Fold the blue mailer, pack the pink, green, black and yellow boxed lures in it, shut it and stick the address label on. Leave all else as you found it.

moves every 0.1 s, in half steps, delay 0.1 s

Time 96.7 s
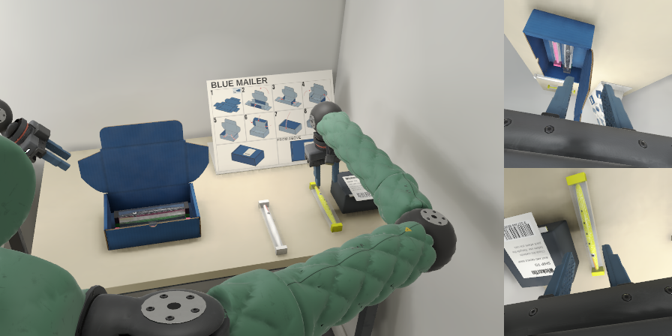C536 R556733549510599502403510478039e580670423 L379710537565574516477500597039e257650437

hold
hold
R497496497
hold
R499514497500500500510
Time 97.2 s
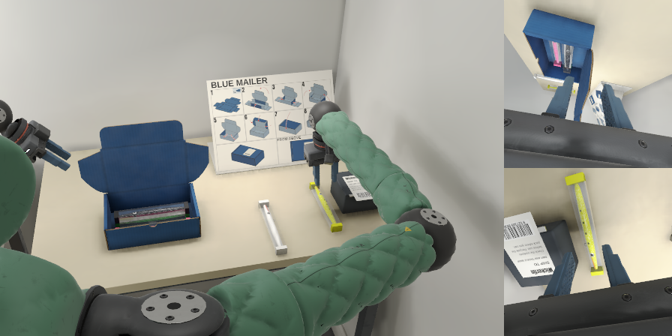C536 R556733549510599502403510478039e580670423 L379710537565574516477500597039e257650437

R503552499500502500500e477518521
R504580500
R506576502
R506566500
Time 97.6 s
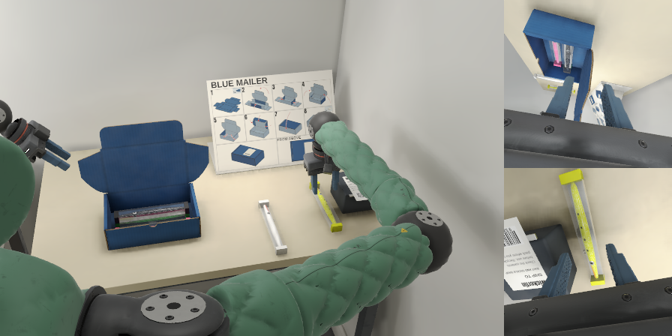C536 R557746549510599502403510479049e578675424 L379710537565574516477500597039e257650437

R505558498
R503542497
R499516497
R499500497
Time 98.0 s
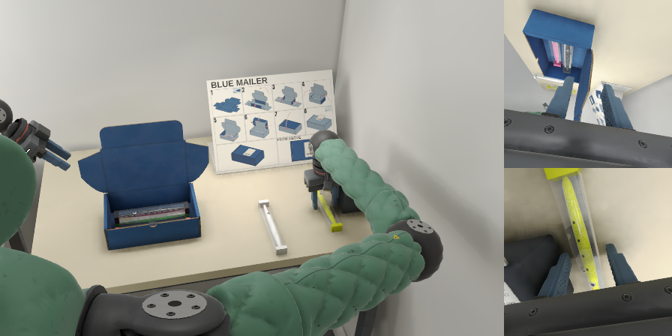C536 R558758549510599502403510479049e576679425 L379710537565574516477500597039e257649437

hold
hold
R498496499500500500478
hold
hold
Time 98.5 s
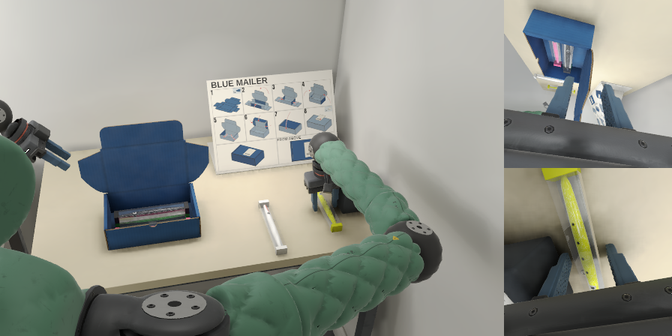C536 R558758550510599502403510479049e576679425 L379710537565574516477500597039e257650437

hold
R499494497500500500495
hold
R497476497500500500495
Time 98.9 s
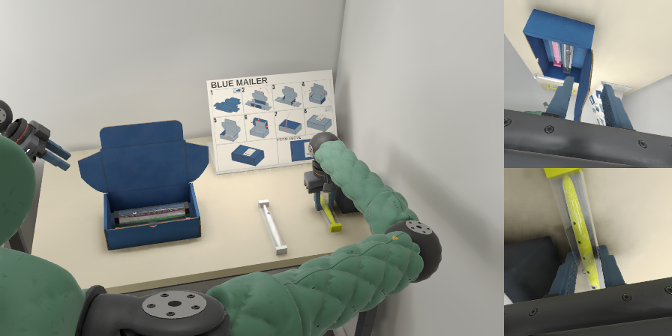C536 R558757550510599502403510479031e576679425 L379710537565574516477500597039e257649437

R492440497
R489408496
R481400493500498500500e499466515
R462408488500490500500
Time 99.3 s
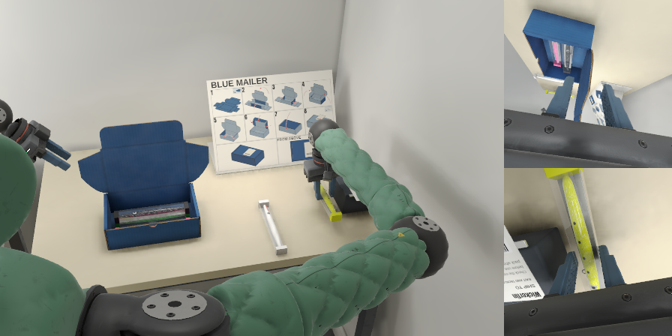C536 R556742549510599502403510478031e579673424 L379710537565574516477500597039e257649437

R427432479498476499500
R395462472497464501500
R379482468497458503500e478508526
R373492468497456503500e474508529
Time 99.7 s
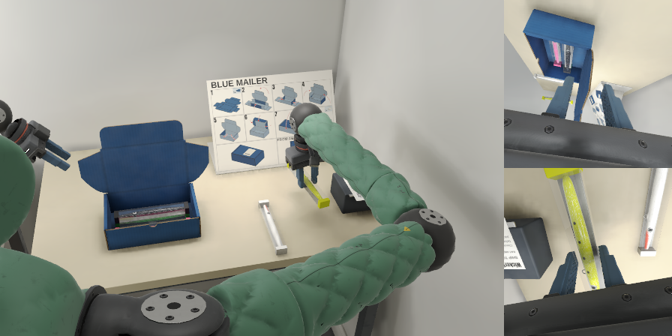C536 R536732544509600503411509455031e579671424 L379710537565574516477500597039e257649437

R374494466497454501500e471510532
R372494466497454503500e465514536
R376494465495454502500e463512537
R374496466495454502500e457514542
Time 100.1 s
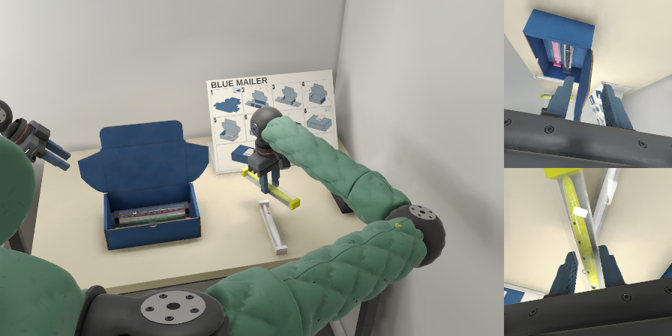C536 R509732537506600503431507428031e575672428 L379710537565574516477500597039e257649437

R373498468497454503500e451516546
R376498472497454503500e449516547
R376500472497454501500e443516550
R372502472497452501500e436518553
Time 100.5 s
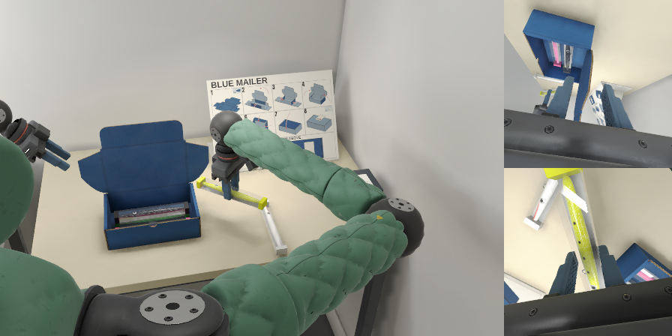C536 R481732531504600503460504408031e567674437 L379710537565574515477500597039e257650437

R377504474497452503500e435518551
R374506473497452503500e430518551
R374504473497452503500e422516555
R383502476497456503500e424514549
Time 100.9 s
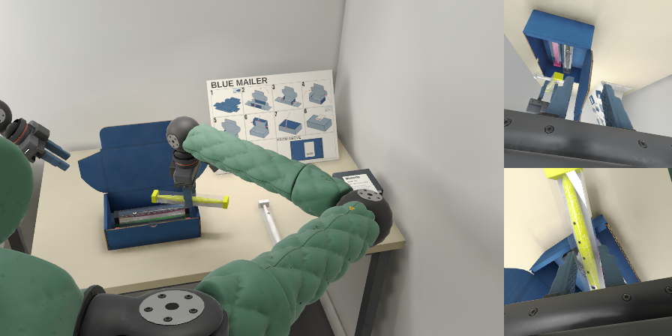C536 R454734526502600501496501400031e553676447 L379710537565574516477500597039e257650437

R399502478497462501500
R420502481499468502500
R445500486499478502500
R471498492499488502500
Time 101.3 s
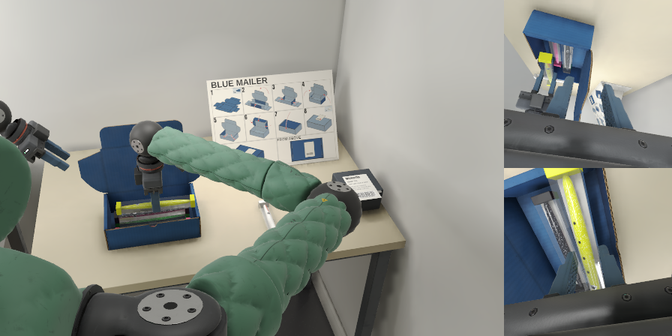C536 R436735522501600500520500402031e543678453 L379710537565574515477500597039e257649437

R487496495499494502500
hold
hold
hold
hold
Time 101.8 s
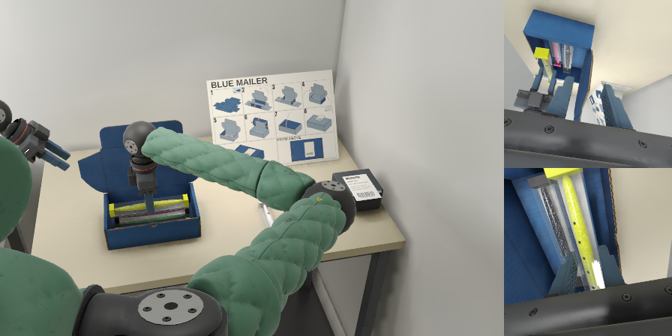C536 R434735522500600500522500403031e541678454 L379710537565574516477500597039e257649437

R503498497
R505498498
R507498498
hold
hold
